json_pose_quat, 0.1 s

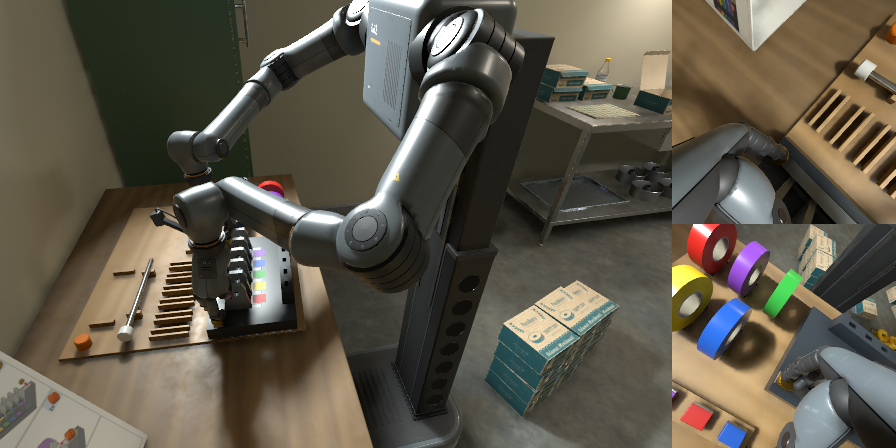R 528 -164 103, 47 -5 -88, -87 14 -48, 96, tips 17 -10 123, 29 103 124, 6 104 124, -13 41 66. L 491 90 111, -16 -61 -77, -16 -76 63, 96, tips 17 10 123, 28 -100 125, 6 -104 125, -13 -40 67. Base. Camera 394 717 673, -20 -80 -56, -97 23 2
{"right": {"position": [0.528, -0.164, 0.103], "rotation": [0.168, -0.632, 0.735, -0.180], "gripper": 0.096, "thumb": [0.017, -0.010, 0.123], "index": [0.029, 0.103, 0.124], "middle": [0.006, 0.104, 0.124], "ring": [-0.013, 0.041, 0.066]}, "left": {"position": [0.491, 0.090, 0.111], "rotation": [0.333, 0.936, -0.105, -0.049], "gripper": 0.096, "thumb": [0.017, 0.010, 0.123], "index": [0.028, -0.100, 0.125], "middle": [0.006, -0.104, 0.125], "ring": [-0.013, -0.040, 0.067]}, "base": [0.000, 0.000, 0.000]}

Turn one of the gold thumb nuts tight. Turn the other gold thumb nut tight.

{"right": {"position": [0.525, -0.142, 0.105], "rotation": [0.225, -0.787, 0.555, -0.146]}, "left": {"position": [0.511, 0.088, 0.109], "rotation": [0.314, 0.940, 0.132, 0.032], "index": [0.029, -0.103, 0.124], "middle": [0.006, -0.105, 0.125]}, "base": [0.000, 0.000, -0.001]}
